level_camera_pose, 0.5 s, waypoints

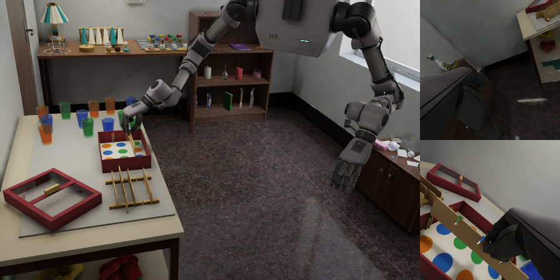R -300 751 1527, -17 98 -11, -89 -20 -42, 0, tips 15 42 124, 21 54 126, 5 52 125, -12 43 55, -28 40 51. L 481 669 1103, 0 100 0, 68 0 73, 96, tips 15 12 123, 26 -105 124, 5 -106 125, -16 -106 122, -40 -102 103. Base. Camera 862, 3 45 89, 100 -6 0
R425688632483598489411480458000t500500500i500500500m500500500r500500500l500500500 L620667526500600500568500573096t500500500i500500500m500500500r500500500l500500500 B500500500

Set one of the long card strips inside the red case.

R425690632482598493412481457000t506534481i498475487m500485491
